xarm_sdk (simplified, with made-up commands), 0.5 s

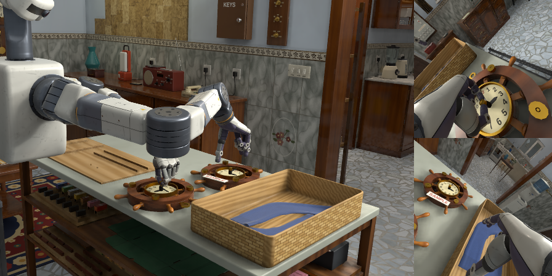R 522 -399 202, 0 0 -100, 100 0 0, 96, tips 15 -13 123, 24 106 124, 7 106 126, -9 40 66, -21 39 59. L 450 -150 48, 0 0 -100, 26 97 0, 3, tips 18 -34 106, 18 -58 108, 7 -45 62, -10 -43 56, -22 -42 51. Base. Camera -478 -1292 599, 68 69 -25, 71 -70 3
right.set_servo_cartesian([522.3, -398.8, 202.2, 179.9, 0.1, 90.2])
right.set_gripper_position(850)
right.move_thumb(15.1, -12.5, 122.8)
right.move_index(24.0, 105.8, 124.3)
right.move_middle(6.7, 106.1, 125.5)
right.move_ring(-9.5, 40.1, 65.9)
right.move_little(-21.5, 39.0, 59.4)
left.set_servo_cartesian([449.9, -150.2, 47.7, -179.9, 0.0, 164.8])
left.set_gripper_position(25)
left.move_thumb(17.6, -33.6, 106.1)
left.move_index(18.3, -57.8, 107.9)
left.move_middle(6.6, -45.1, 62.5)
left.move_ring(-10.0, -42.9, 56.0)
left.move_little(-22.0, -42.1, 50.7)
base.move(0.0, 0.0, 0.0)

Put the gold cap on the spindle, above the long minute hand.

right.set_servo_cartesian([522.1, -398.8, 202.2, 179.9, 0.1, 90.2])
right.move_thumb(15.1, -12.6, 122.7)
right.move_index(24.1, 105.8, 124.5)
right.move_middle(6.6, 106.3, 125.5)
right.move_ring(-9.5, 40.1, 66.0)
right.move_little(-20.9, 39.5, 60.0)
left.set_servo_cartesian([449.6, -150.2, 43.8, -179.8, 0.1, 164.8])
left.set_gripper_position(1)
left.move_thumb(17.3, -35.7, 104.9)
left.move_index(19.5, -53.6, 105.7)
left.move_middle(6.6, -44.3, 63.0)
left.move_ring(-10.2, -42.4, 55.8)
left.move_little(-21.4, -41.7, 51.0)
